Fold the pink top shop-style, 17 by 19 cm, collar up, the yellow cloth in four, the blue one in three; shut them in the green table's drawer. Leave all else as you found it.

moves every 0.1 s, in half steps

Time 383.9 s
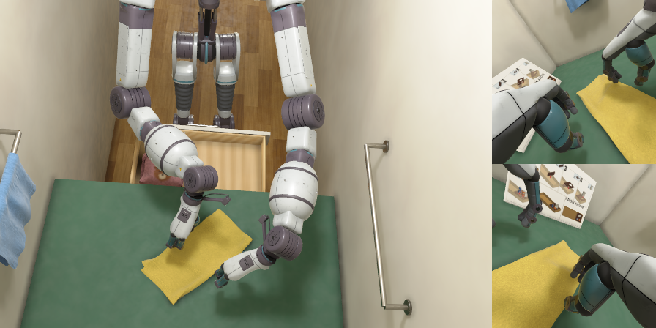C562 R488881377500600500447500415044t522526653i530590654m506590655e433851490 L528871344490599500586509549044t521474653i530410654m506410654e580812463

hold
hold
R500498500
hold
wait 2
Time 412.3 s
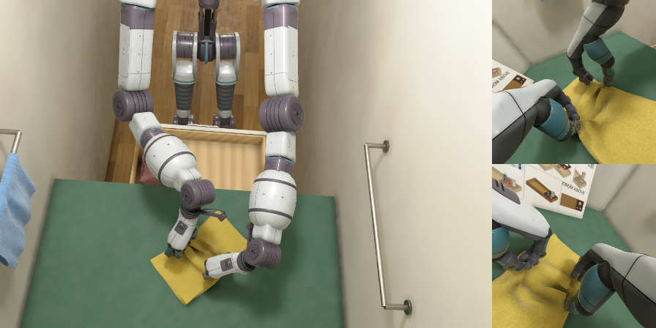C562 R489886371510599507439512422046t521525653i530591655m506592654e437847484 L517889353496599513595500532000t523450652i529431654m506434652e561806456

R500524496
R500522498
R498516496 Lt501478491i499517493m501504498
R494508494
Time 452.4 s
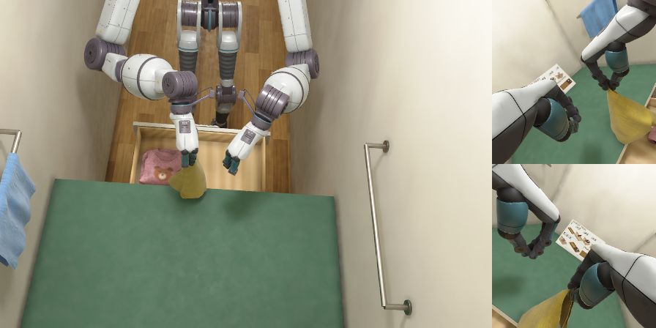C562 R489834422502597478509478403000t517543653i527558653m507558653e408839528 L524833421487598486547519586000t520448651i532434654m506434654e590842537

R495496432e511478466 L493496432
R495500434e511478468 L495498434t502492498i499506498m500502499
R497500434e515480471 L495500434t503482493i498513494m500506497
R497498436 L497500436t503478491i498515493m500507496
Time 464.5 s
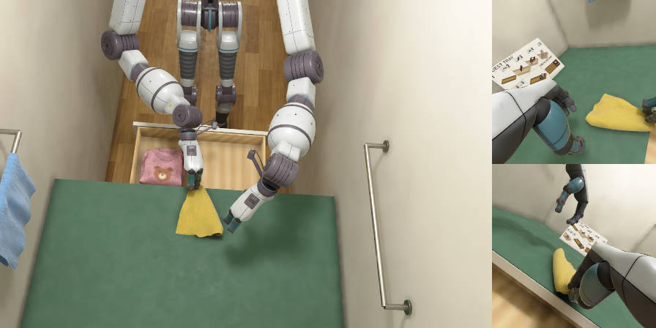C562 R493887427502589454509454411000t517543653i527558653m507558653e414860563 L531853390493599516559491580060t521483653i530402655m505402655e583811508

R500500502
hold
hold
hold
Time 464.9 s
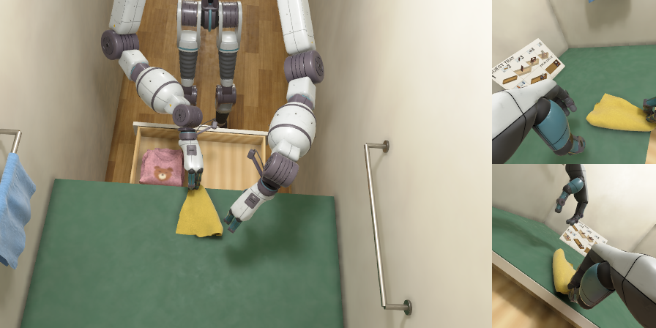C562 R493887427502589454509454411000t517543653i527558653m507558653e414860563 L532853390494599515559492581060t521483653i530402655m505402655e583812508

L498504498
hold
L500502500
hold
hold
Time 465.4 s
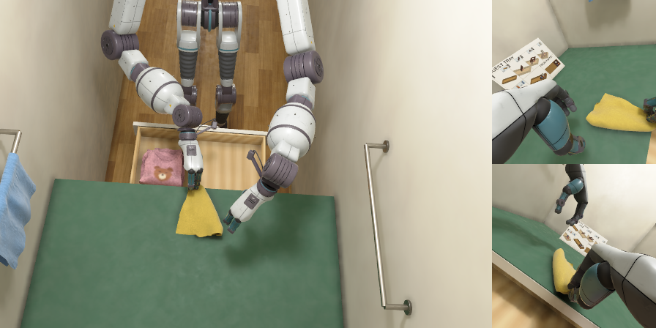C562 R493887427502589454509454411000t517543653i527558653m507558653e414860563 L532854390494599515559492581060t521483653i530402655m505402655e583812508

hold
R500500498t507521493i501491496m500499499
R500500496t505502499i502511502m499516502
R500500494t504482501i503531502m499532503
R500500494t504475501i502531501m499535502
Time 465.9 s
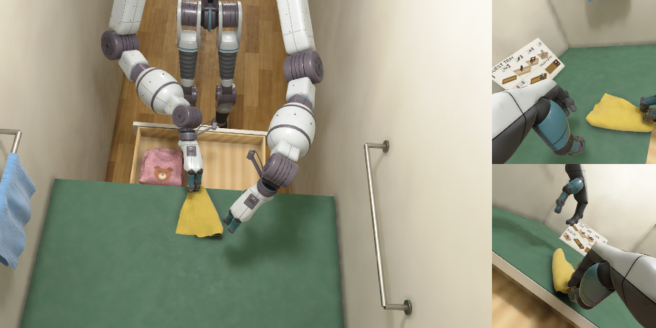C562 R493887427502589455509454411009t520542652i529569655m506573655e414860562 L532854390494599515559492581060t521483653i530402655m505402655e583812508

R500500494t502476501i501524500m500522500
R500500494t501489500i500513499m500510499
R500500494
R500500492
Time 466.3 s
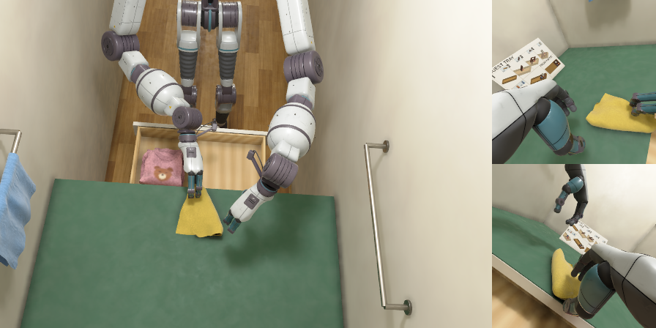C562 R493887425502589455509455411056t521519653i530595655m506596655e415860561 L532854390494599515559492581060t521483653i530402655m505402655e583812508

R498500492t500501500
R498500494
R500500494
hold
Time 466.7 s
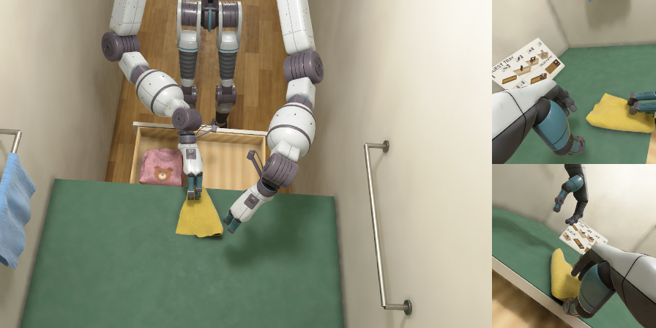C562 R493887424502589455509455411056t522520653i530596654m506596655e415860560 L532854390494599515559492581060t521483653i530402655m505402655e583812508

R500498496
R500496494
R498476494504502500500e493490480
R498454496510502498500
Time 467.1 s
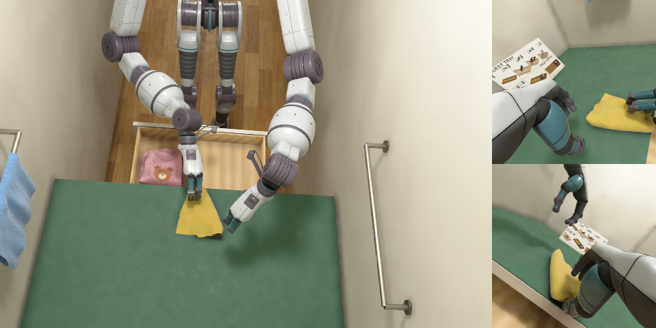C562 R493885423502590455509455411056t522520653i530596654m506596655e415859558 L532854390494599515559492581060t521483653i530402655m505402655e583812508

R496444496514502499500
R494448494518504499500
R492462488520504497500
R491472478520504495500
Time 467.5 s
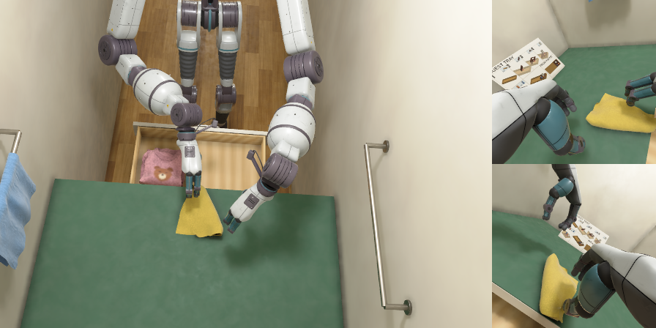C562 R492875422503594466506466406056t522520653i530596654m506596655e414855550 L532854390494599515559492581060t521483653i530402655m505402655e583812508

R488480461522504495500
R484482443524504495500
R483484429522504493500
R483488421520504493500e521454423
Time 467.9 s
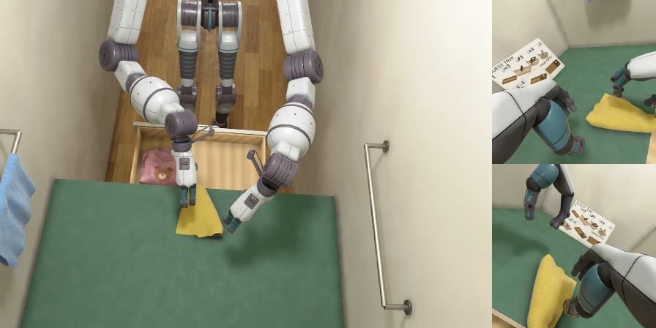C562 R489871411506598483502483402056t522520653i530596654m506596655e418848536 L532854390494599515559492581060t521483653i530402655m505402655e583812508

R481492417520504495500
R481492415516502497500
R483496421514502497500
R483498431512504496500
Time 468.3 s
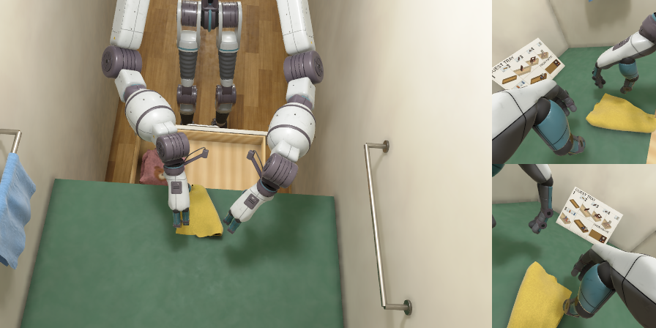C562 R485870394509600497499497400056t522520653i530596654m506596655e424837520 L532854390494599515559492581060t521483653i530402655m505402655e583812508

R490498458
hold
R500500500498500500500
hold
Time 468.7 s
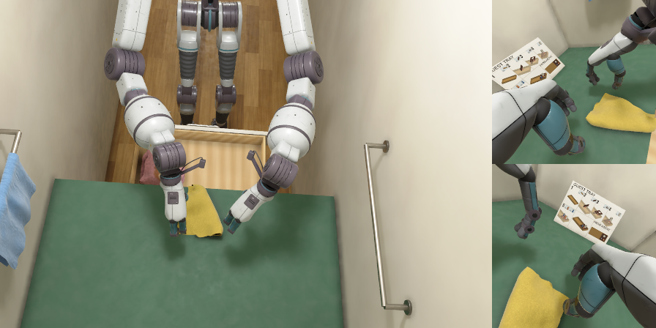C562 R484870388511599500498500400056t522520653i530596654m506596655e427834516 L532854390494599515559492581060t521483653i530402655m505402655e583812508

R502498500t500502500i500498500m500498500
R514506503500500502500t500505500i500495500m500495500 L508498500496498500500
R526512503500500504500t500505500m500495500 L516496501492494500500
R536512503500500504500t500501500i500500501m501500500 L524494501490492502500
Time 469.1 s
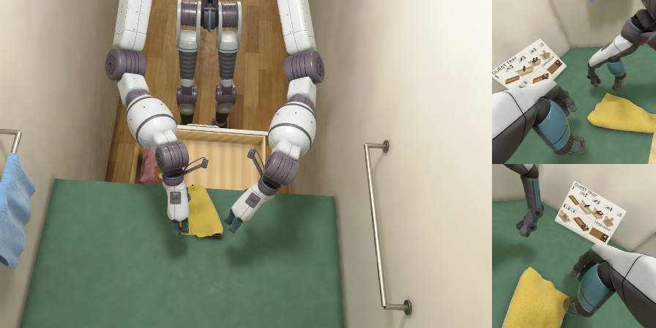C562 R486871389510600499498500400050t522523653i530593654m506593654e429834516 L533854390494599513558493581060t521483653i530402655m505402655e585814510

R538512506500500504500t500505499i500497499m500498499 L524492501488490502500
R538518506500500506500t500501500i500498500m500499500 L526490503488490502500
R536526505500500506500t500502500i500497500m500499500 L526492503486490501500
R534530503500500506500t500506499i500495500m500498500 L530490503484488501500
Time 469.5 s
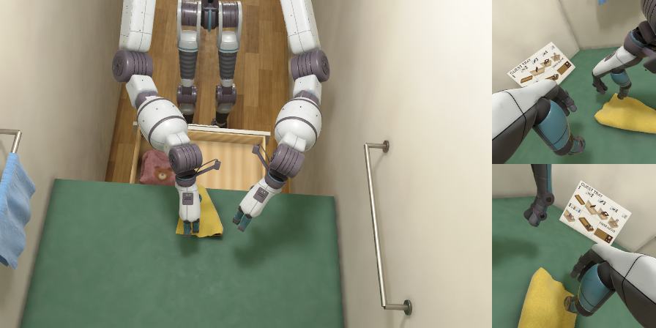C562 R494874390506600499498499400044t522526653i530591654m506591654e435835515 L538852390492600503552501586060t521483653i530402655m505402655e592818515

R530530503500500506500t500501500i500499500m500499500 L532492503484486501500
R526530503500500506500t500499500i500501500 L532490501486488501500
R516532503500500506500 L530490501486488501500
R510532500500500504500 L526492503486488501500
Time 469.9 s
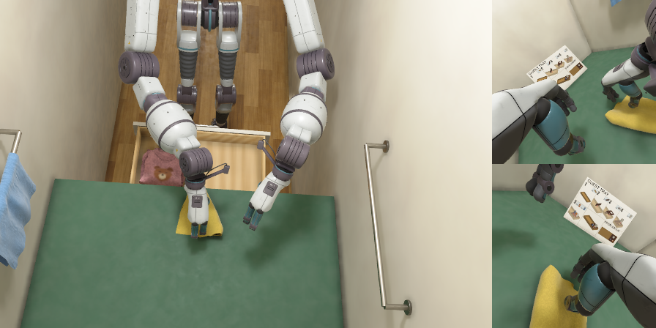C562 R500881390501600499498499400042t522527653i530590655m506590654e440835515 L546849390492599489542513590060t521483653i530402655m505402655e598823522

R506530500500500502500 L522496503488490502500
R504526500 L520494501490492500500
R500526500 L518492501492494500500
R500520500 L510498500494496500500
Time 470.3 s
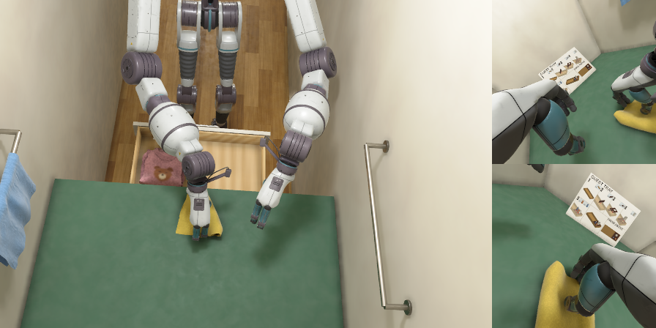C562 R501888390500600499498499400043t522526653i530590655m506590654e442836516 L550847390492598481536520591060t521483653i530402655m505402655e601827527

R500512500
R500506500t500499500 L498500500500500500500
R500506500
R500508500 L500500500
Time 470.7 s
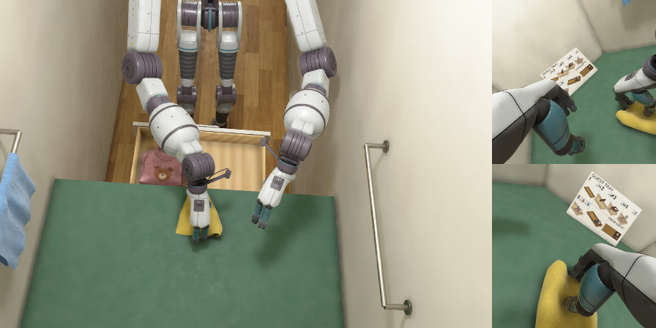C562 R501889390500600499498499400044t522526653i530590655m506590654e442836516 L550847390492598480535521591060t521483653i530402655m505402655e601827527

R500508500
R500508500t499499501
R500506500
hold
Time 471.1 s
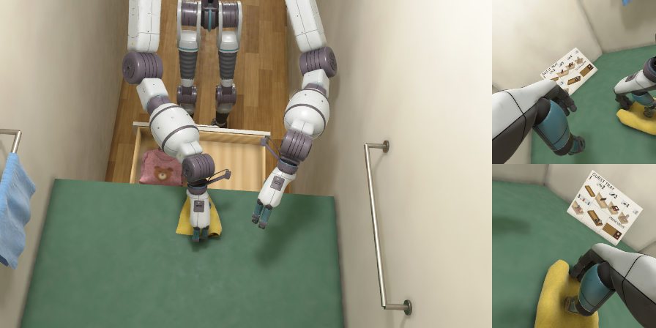C562 R501891390500600499498499400044t521525654i530590655m506590654e442837516 L551847390492598480535521591060t521483653i530402655m505402655e601827527

R500504500
hold
Rt500500499
hold
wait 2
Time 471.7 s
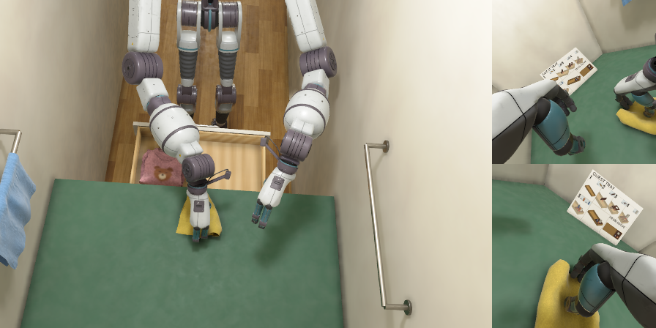C562 R501891390500600500498500400044t521525653i530590655m506590654e443837516 L551848390492598480535521591060t521483653i530402655m505402655e601827527

L500498498
Rt500501501
hold
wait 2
Rt500503500i500498500m500499500
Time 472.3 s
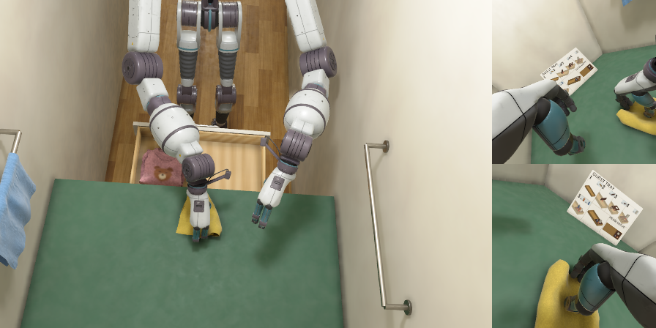C562 R501891390500600500498500400044t521526654i530590655m506590654e443837516 L551847390492598480535521591060t521483653i530402655m505402655e601827527

Rt500506500i500495500m500495500
hold
Rt500506499i500495500m500496500
Rt500506499i500495500m500495500
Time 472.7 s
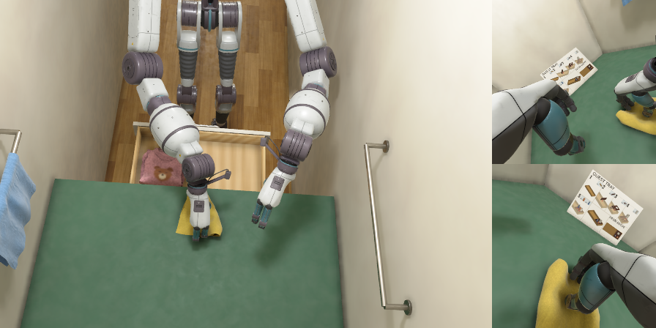C562 R501891391500600500498500400033t521531653i530584655m506585654e443837516 L551847390492598480535521591060t521483653i530402655m505402655e601827527

Rt500506499i500495500
Ri500495500m500495500
Rt500504500i500495500m500495500
Ri500495500m500495500
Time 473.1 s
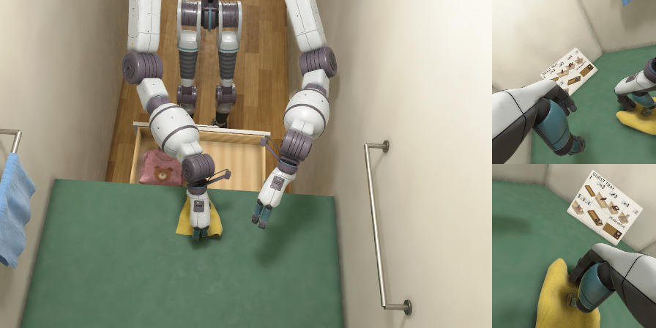C562 R501891390500600500498500400025t521534653i530579655m506580654e442837516 L551847390492598480535521591060t521483653i530402655m505402655e601827527

Rt500504500i500495500m500495500
Rt500505500i500494500m500495500
Rt500505500i500494500m500495500
Rt500506500i500494500m500495500
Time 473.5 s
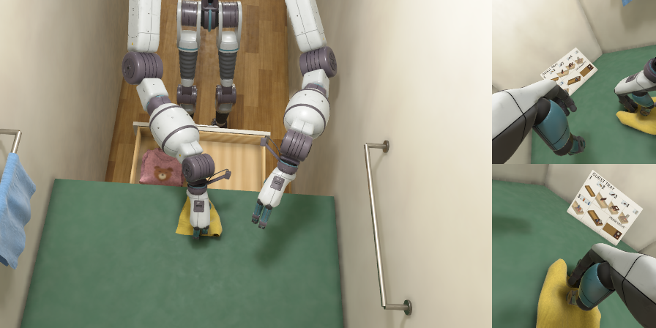C562 R501891390500600499498499400014t521538654i530571655m506573655e442837516 L551847390492598480535521591060t521483653i530402655m505402655e601827527

Rt500506500i500494500m500495500
Rt500507500i500494500m500495500
Rt500507500i500493500m500495500
Rt500508499i500493499m500495500
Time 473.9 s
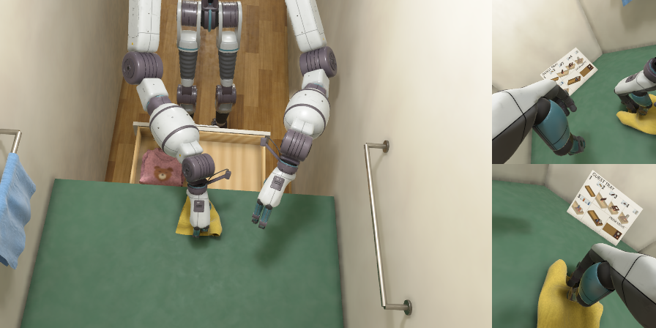C562 R501891390500600499498499400003t521542654i530565655m506567655e442837516 L551847390492598480535521591060t521483653i530402655m505402655e601827527

Rt500509499m500495500
Rt500503499m500494500
Rt501509497i500495498m500497498
Rt502520494i499488496m500494497
Rt503529490i499483493m501492495
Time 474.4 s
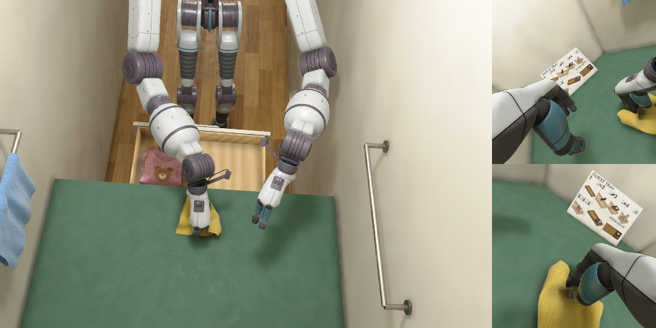C562 R501891390500600499498499400000t521544654i530562655m506565655e442837516 L551847390492598480535521591060t521483653i530402655m505402655e601827527

Rt503531488i498481492m501490495
hold
hold
Ri493485493
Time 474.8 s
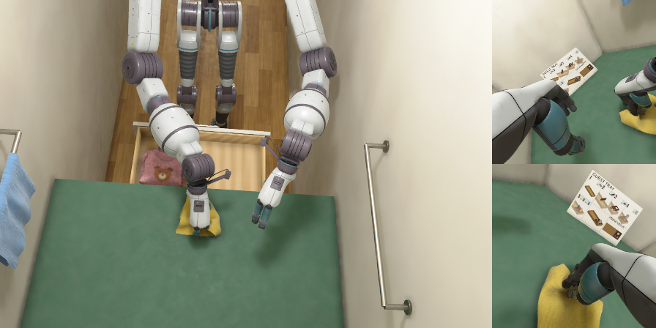C562 R501891390500600499498499400000t521545654i535559654m506564655e442837516 L551847390492598480535521591060t521483653i530402655m505402655e601827527

hold
Ri492487494
hold
Ri495486493
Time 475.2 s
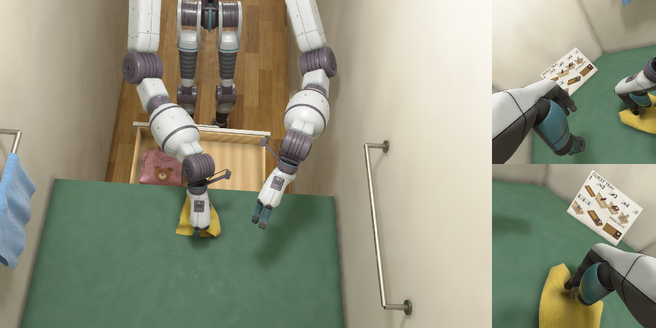C562 R501891390500600499498499400000t515545653i526561654m506566656e443837516 L551847390492598480535521591060t521483653i530402655m505402655e601827527

Ri502483493
hold
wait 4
R500500500
hold
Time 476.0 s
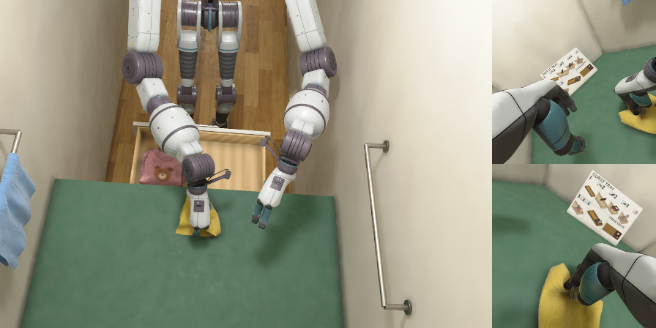C562 R501891390500600499498499400000t517545654i530560654m506566656e442837516 L551847390492598480535521591060t521483653i530402655m505402655e601827527

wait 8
R500504500
hold
hold
hold
